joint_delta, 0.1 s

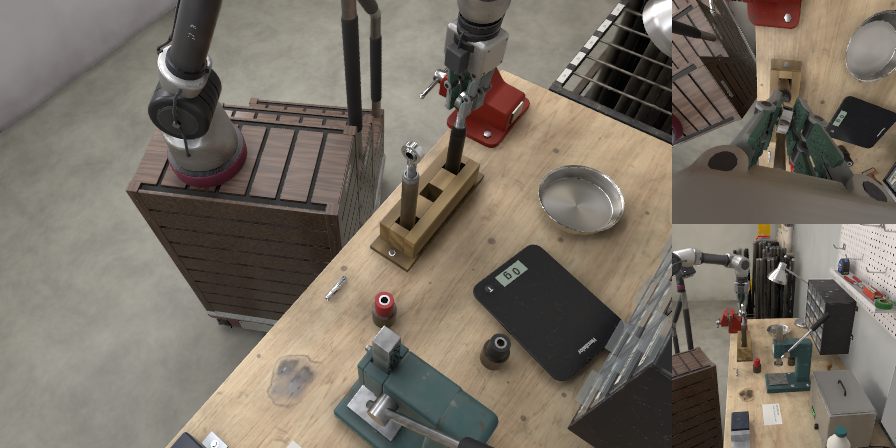R joints -93 19 82 0 79 134, 301 478 254, 0 -1 -100, 65 76 0, 17. Camera 1003 432 950, -51 -15 -84, -18 98 -7

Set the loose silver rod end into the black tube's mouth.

R501498505501493759494
